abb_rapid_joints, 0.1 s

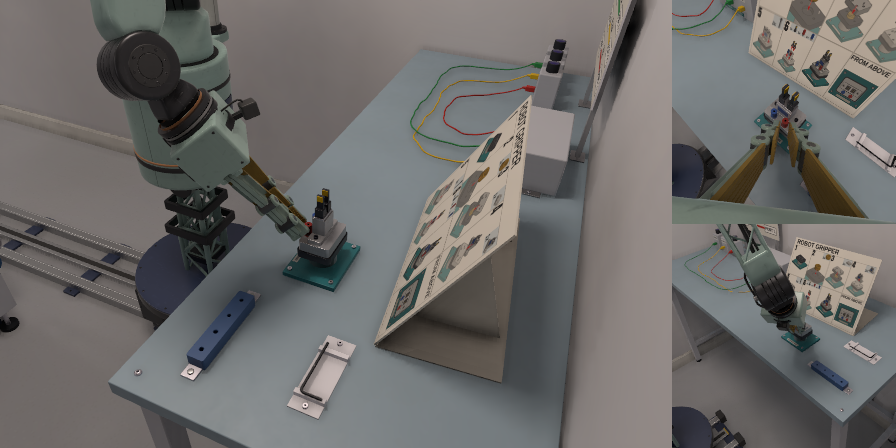R joints 54 41 117 63 40 36, 591 -438 100, 47 33 -82, 57 -82 0, 17. Torso joints 159. Camera 928 -1038 629, -31 73 -61, 91 41 2
MoveAbsJ [53.7,41.2,116.7,62.6,40.1,35.8], vmax, fine, tool0;
g_MoveTo 17.1;
Set_torso [158.9];

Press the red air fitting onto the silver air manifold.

MoveAbsJ [54.3,41.2,116.6,62.0,40.3,35.8], vmax, fine, tool0;
